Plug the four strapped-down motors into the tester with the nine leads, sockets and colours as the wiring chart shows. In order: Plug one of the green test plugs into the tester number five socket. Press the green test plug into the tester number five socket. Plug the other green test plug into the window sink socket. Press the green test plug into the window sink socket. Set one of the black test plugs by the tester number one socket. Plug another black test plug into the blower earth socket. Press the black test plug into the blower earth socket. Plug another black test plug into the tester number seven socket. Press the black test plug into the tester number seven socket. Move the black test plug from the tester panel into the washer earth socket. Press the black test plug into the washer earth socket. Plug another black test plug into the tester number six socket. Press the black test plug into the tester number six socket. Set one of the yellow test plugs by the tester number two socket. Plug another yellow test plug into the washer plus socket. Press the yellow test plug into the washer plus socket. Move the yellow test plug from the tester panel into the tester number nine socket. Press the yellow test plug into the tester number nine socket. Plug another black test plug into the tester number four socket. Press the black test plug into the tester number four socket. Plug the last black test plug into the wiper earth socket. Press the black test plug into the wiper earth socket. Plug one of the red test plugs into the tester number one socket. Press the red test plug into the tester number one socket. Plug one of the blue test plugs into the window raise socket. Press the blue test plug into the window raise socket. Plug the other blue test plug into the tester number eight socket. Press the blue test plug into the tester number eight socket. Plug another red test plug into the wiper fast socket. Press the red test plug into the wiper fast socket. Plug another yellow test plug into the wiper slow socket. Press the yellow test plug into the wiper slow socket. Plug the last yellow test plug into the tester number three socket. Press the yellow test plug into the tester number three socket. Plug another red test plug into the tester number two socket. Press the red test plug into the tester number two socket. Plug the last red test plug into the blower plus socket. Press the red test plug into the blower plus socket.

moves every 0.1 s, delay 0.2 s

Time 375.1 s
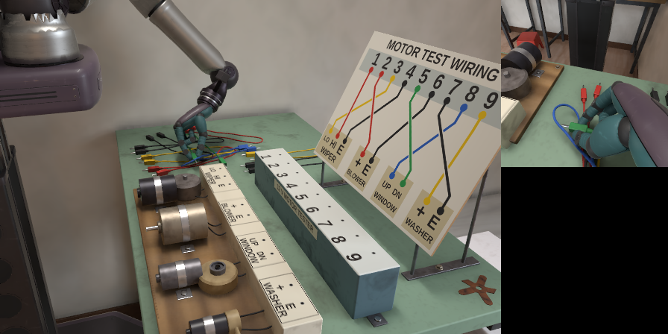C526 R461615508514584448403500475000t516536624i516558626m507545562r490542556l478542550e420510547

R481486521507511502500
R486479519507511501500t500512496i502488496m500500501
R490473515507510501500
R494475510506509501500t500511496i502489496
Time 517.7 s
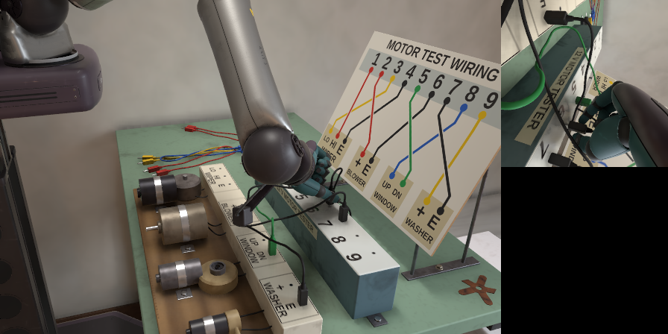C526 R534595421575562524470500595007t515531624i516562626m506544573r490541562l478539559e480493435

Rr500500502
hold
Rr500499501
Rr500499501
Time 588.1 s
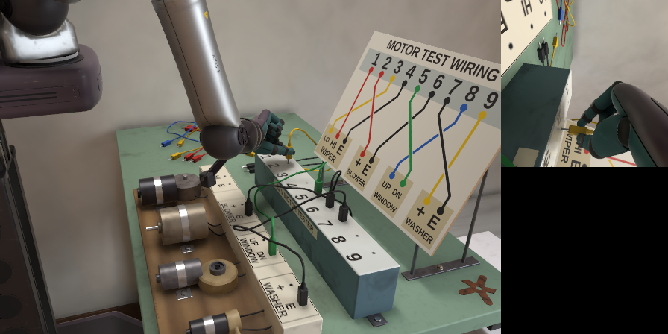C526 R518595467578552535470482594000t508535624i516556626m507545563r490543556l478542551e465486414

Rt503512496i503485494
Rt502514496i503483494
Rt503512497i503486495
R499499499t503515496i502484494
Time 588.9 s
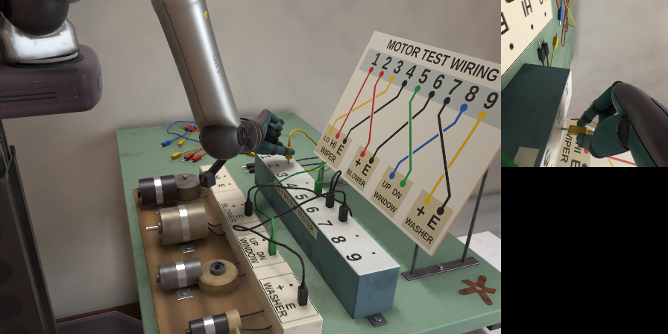C526 R518595467578552535470482594000t509536624i518556626m507545563r490543556l478542551e465486414

R500503498
R500503498t503520492
R500504498i503475488
R500505498t502519493
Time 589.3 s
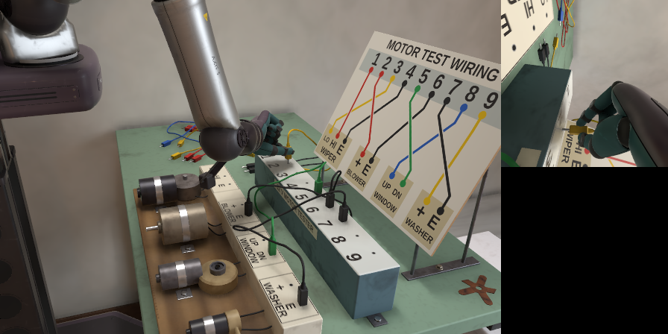C526 R517596467578552536469482593000t507537623i518556626m507545563r490543556l478542551e466487414

hold
hold
hold
R501501496
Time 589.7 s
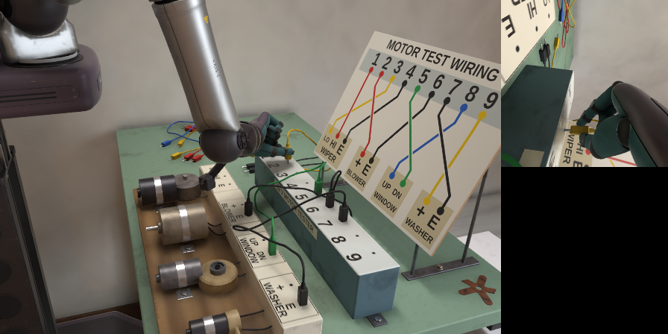C526 R517596467578552536469482593000t505538623i517556626m507545563r490543556l478542551e466487413

hold
R502500495
R502501495
hold
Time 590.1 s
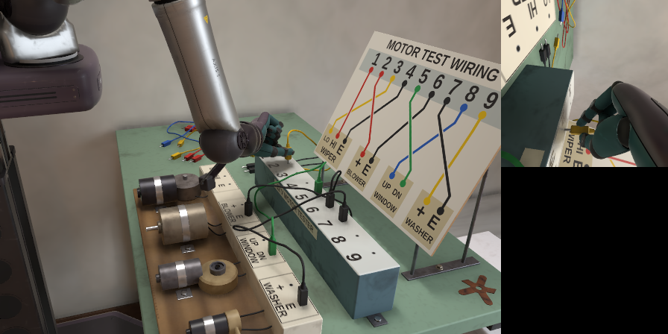C526 R517596466578552536469482593000t505537623i517556626m507545563r490543556l478542551e466487413

R501503496
R501505497
hold
R501505497
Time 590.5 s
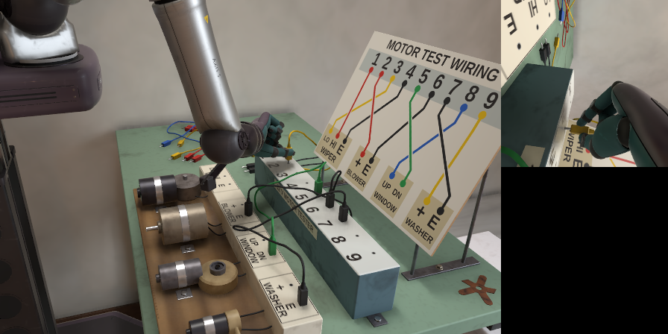C526 R518596466578551536469482593000t506537623i517556626m507545563r490543556l478542551e466488413

hold
hold
hold
R500501499t502510497i502486495
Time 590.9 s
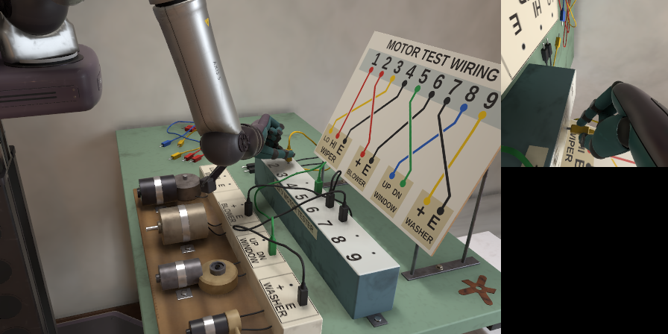C526 R518597466578552536469481593000t506537623i517556626m507545563r490543556l478542551e466488413

R499500500t501500500i500499500
R499499501t500498500i500502500
R499498501t500496500i500504500
R499497502t502493500i499507499m500500502r500499502l500499501
Rt506493500i498507498m500498506r500497503l500499504
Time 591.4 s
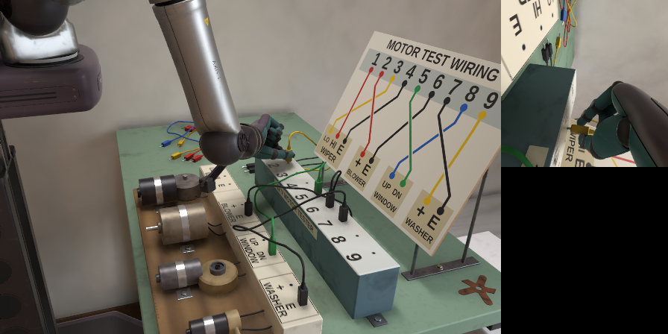C526 R518597466578552535470482594002t506535624i517559627m507545563r490543556l478542551e466488413

R498498501t507497501i499504499m500499504r500498506l500499503
R495497499t506500501i499500500m500499507r500499504l501499505
R484489496m500500505r500500503l500500503
R473479493499501501500t502501500m500500505r500500502l500500503
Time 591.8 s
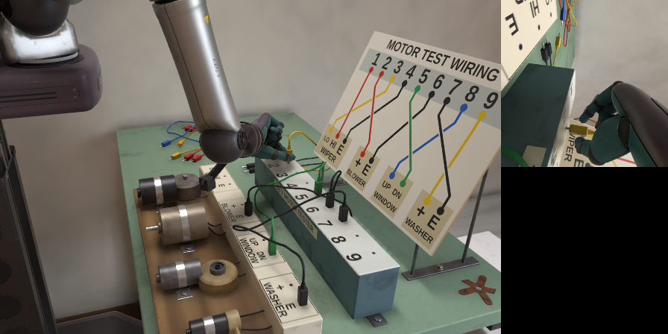C526 R518597466578552535470482594010t512529624i516565625m507544568r490540561l478540554e466487413

R471469493497503506500r500500502l500500502
R476464497495505512500m500500502r500500502
R485462506494507517500r500500502
R491463515493507520500r500500502l501500501
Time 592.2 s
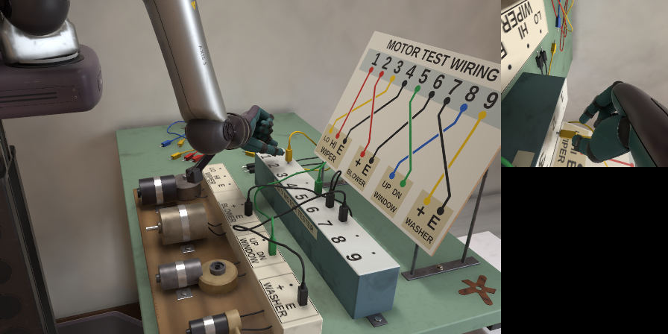C526 R510590464577555532472483595008t514530624i515564626m507544573r490540563l478540558e460475416

R496468523493508521500r500500502
R499473529493508522500
R500480535494508522500l500499501e486468543
R501485538495508522500e490477540
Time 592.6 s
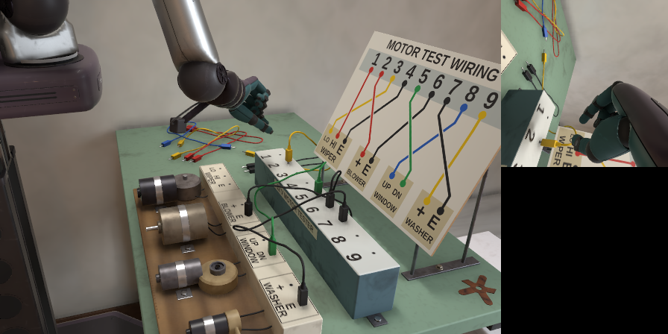C526 R507579468564574521484486598008t515530624i515564626m507544574r490540566l479540559e453457432

R501490539496508522500
R502493539496508522500
R502495540497508522500
R502497540497507522500
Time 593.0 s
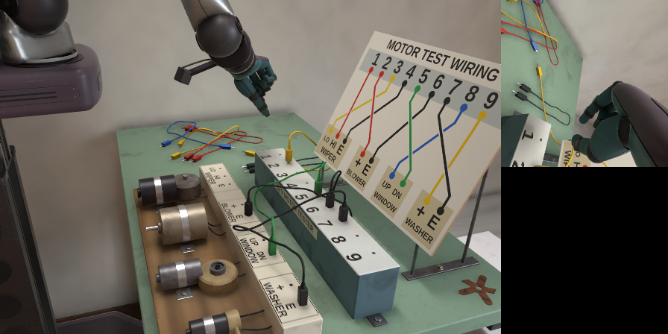C526 R506575481544589511496490599008t515530624i515564626m507544574r490540566l479539560e450450445

R502498540498507523500
R502501539499507523500
R502505538500508523500
R502509537500508523500
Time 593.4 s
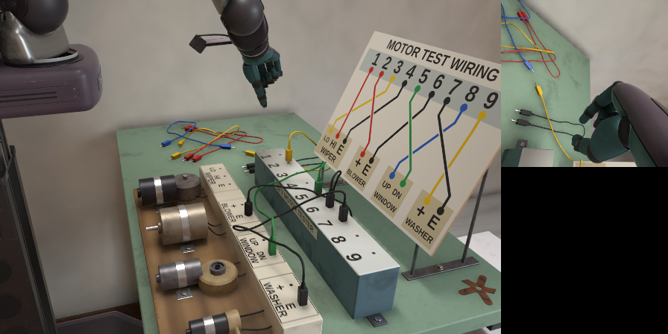C526 R506574494519598505507494600008t515530624i515564626m507544574r490540566l479539560e453450457

R502515535501507523500
R502520532502507523500
R503526526502507523500
R502531521503507522500
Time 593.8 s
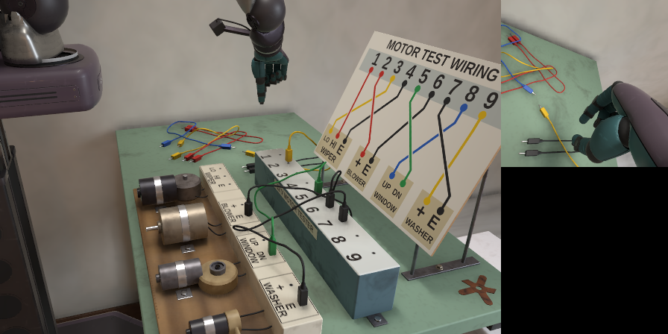C526 R506578507492600504517497599008t515530624i515564626m507544574r490540566l479539560e461457467

R502535516504507522500e536544507
R502538512505507522500
R502539508506507522500
R502540506506507522500
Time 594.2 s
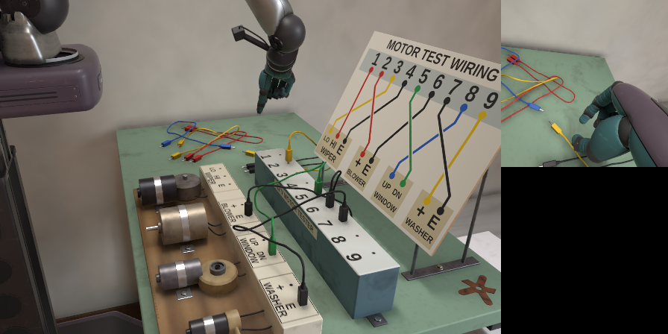C526 R506589515467594509525499597008t515530624i515564626m507544574r490540566l479539560e473471471

R502539503507507521500
R502537502507506519500
R501525500505504513500
hold
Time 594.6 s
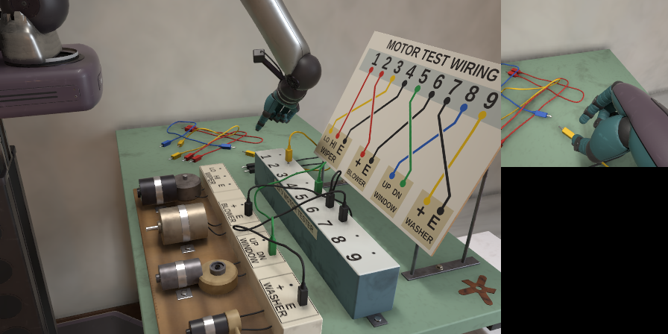C526 R507602517445581519533500594008t515530624i515564626m507544574r490540566l479539560e483490471

R499503499
hold
hold
hold
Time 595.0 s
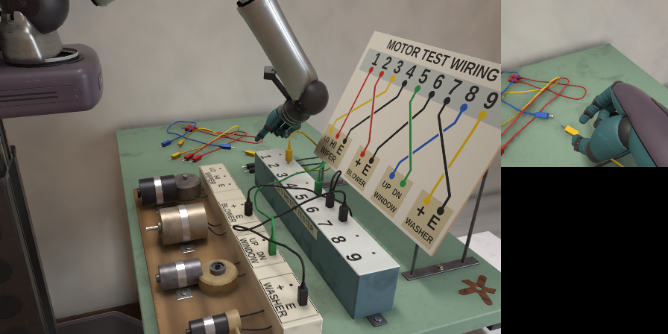C526 R506606517438575523535500594008t515530624i515564626m507544574r490540566l479539560e485495471

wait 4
R498507500499507497500
R497514501498513494500e499495488
R495519502497518493500
R494518502496518493500
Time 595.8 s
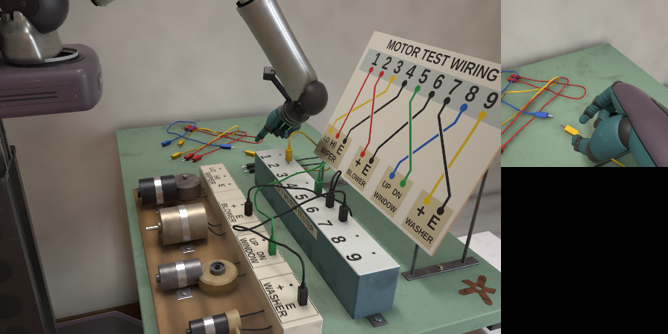C526 R507608518441577525539500592008t515530624i515564626m507544574r490540566l479539560e485494469

R495513502497513495500
R497506500498507497500
hold
hold
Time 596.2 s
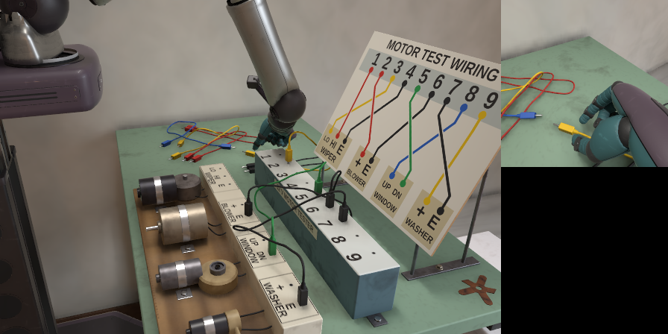C526 R505614519452582532555500584008t515530624i515564626m507544574r490540566l479539560e484493465

hold
R494506507502501502500
R489513514503501505500
R488519515504501506500
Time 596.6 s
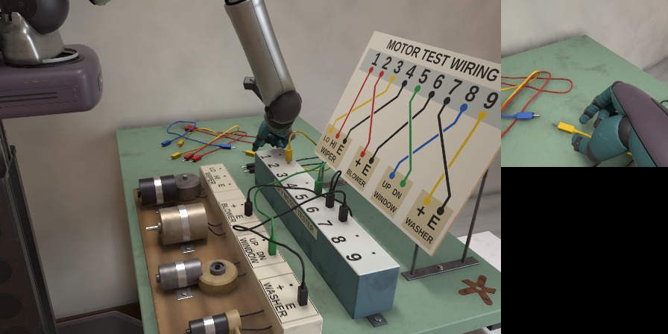C526 R505614519452582533556500583008t515530624i515564626m507544574r490540566l479539560e484493465

R491519512504501505500
R494517506
R496513503501501501500
hold
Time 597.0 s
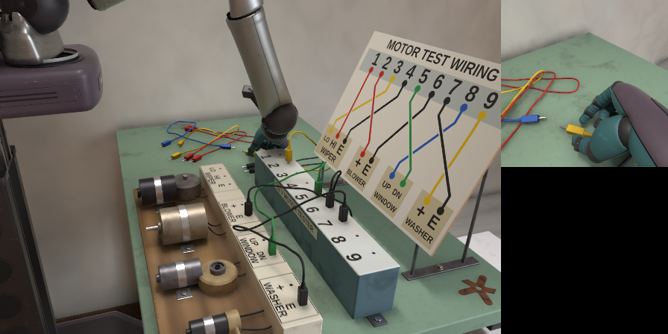C526 R502621524448577536557500582008t515530624i515564626m507544574r490540566l479539560e486501466

R498506500t499499500i500501500
Rt498499500
Ri499502500
R497505499
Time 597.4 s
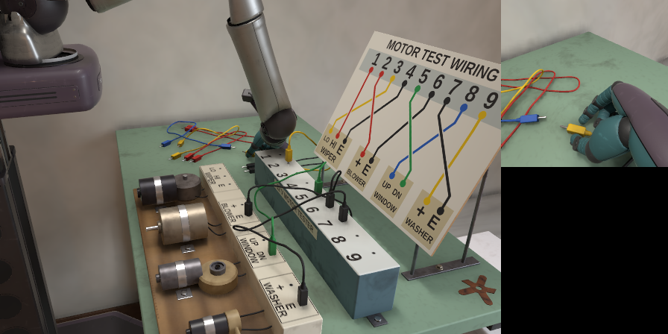C526 R502621524448577537558499582008t517530624i516562625m507544574r490540566l479539560e487502466

Rt496500500i498503500
Rt497504500i499497500
Rt498504500
hold
Rt498505500i500496500
Rt498505500i500496500
Ri500496500
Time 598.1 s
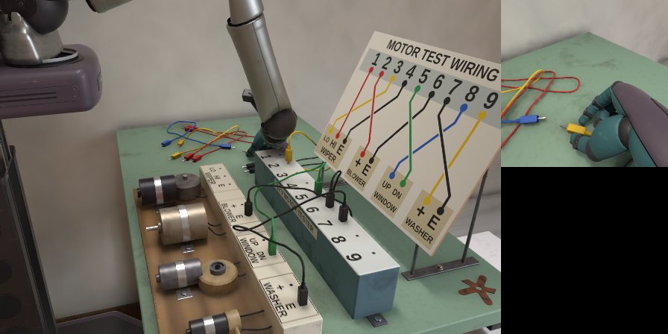C526 R502621524448577537558499582005t517532624i516561625m507544574r490540566l479539560e487502466

Rt498509497i501491497l500500499
Rt500525489i504475489m500500497r500500497l501500498
Rt503537480i508463478l501500497
Rt504539478i508461476m500500497r500500497
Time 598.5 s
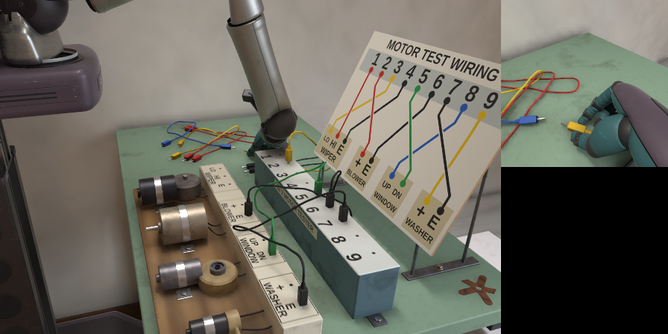C526 R502621524448577538558499582000t517536624i516559626m507544574r490540566l478539559e487502466

Rt504538478i508459474m500500497r500500497l501500497
Rt504538477i508460474m500500497r500500497
Rt504537478i508460475m500500497r500500497l501500498
Rt504536480i508462477m500500497r500500497l500500498
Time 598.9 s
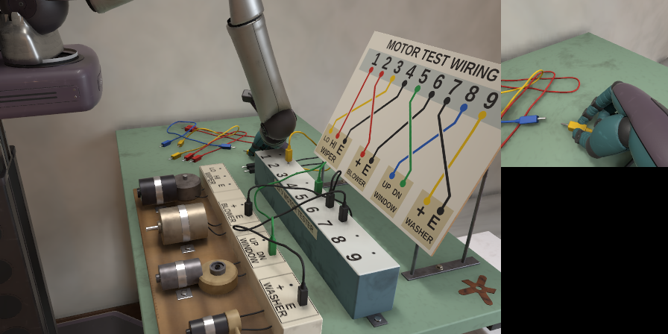C526 R502621524448577538558499582000t517539623i516559625m507544570r490540562l479539556e487502466

Rt503534481i507463478m500500497l500500498
Rt503533482i507464479m500500497r500501497l500500498
R497502498t503531484i507466481m500500497l500501498
R496486497498499499500t502530485i506467482
R495466496496497497500m500501498r499501499e490463500
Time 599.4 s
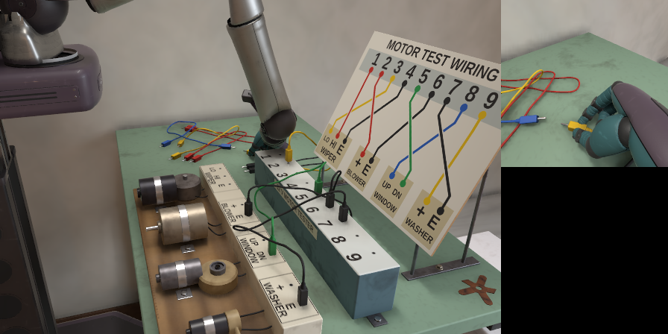C526 R502621524448577538558499582000t517539623i516559625m507544565r491540558l479539553e487502466

R493445495495495493500t502527487i506470485l500501499
R490434492493493489500r500501499
R488430489492491487500t502529486i506468483r500501499l500501499
R487430486492490486500t502528486r500502499
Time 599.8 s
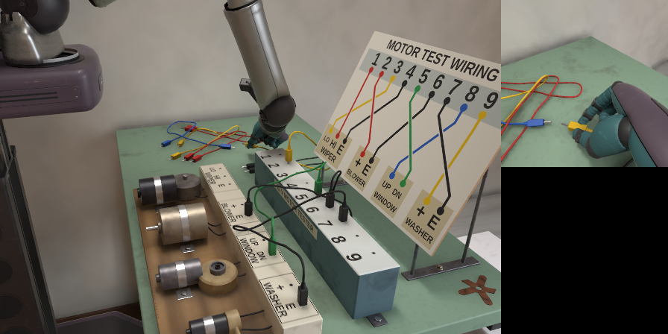C526 R501610523451581533555500584000t517538623i516559625m507545563r490541557l479541551e481486466

R487432480492490486500l500501500e451432502
R489436472492491486500e449439497
R493441462493491486500e450448493
R498447454493491486500e452457490
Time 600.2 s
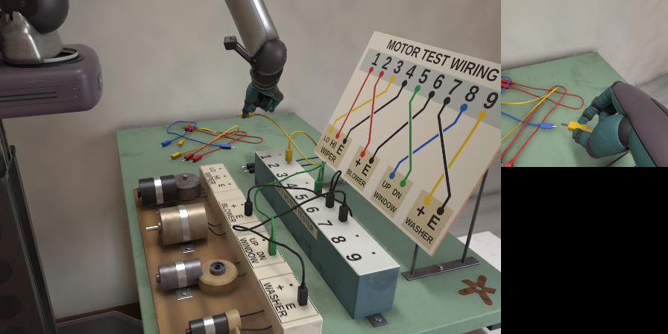C526 R497587517463591520545499589000t517538623i516559625m507545563r490543556l478542551e465461467

R502454447494491486500
R505460443494490486500
R508465439494490486500
R509470437494491485500
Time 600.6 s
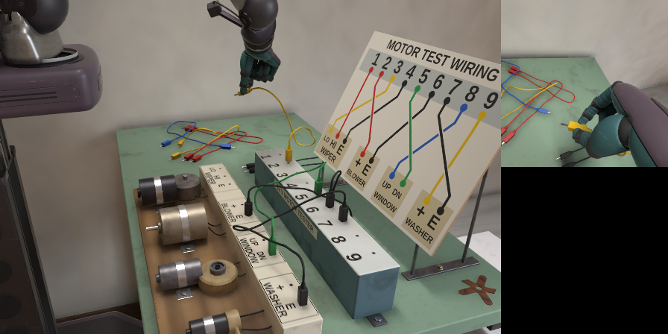C526 R497569501478597509536499593000t517538623i516559625m507545563r490543556l478542551e450448463

R510475435495491485500
R510480433496491485500
R510484432496491485500t502526488i505470485
R509489431496491484500t502519493i504477490m500500499l500500499e494499477
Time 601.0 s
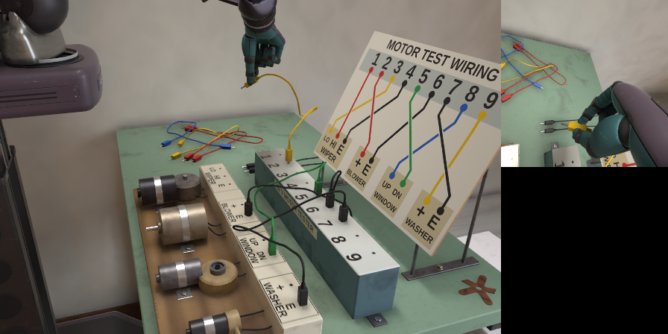C526 R502559480495600502525499597000t517538623i516559625m507545563r490543556l478542551e441443458

R509493430497491484500t501511496i502484494r500501499e498502475
R508497430497491484500e502505472
R508502430498491484500i503485495
R508505430498491484500t501515495i503484494l501500501
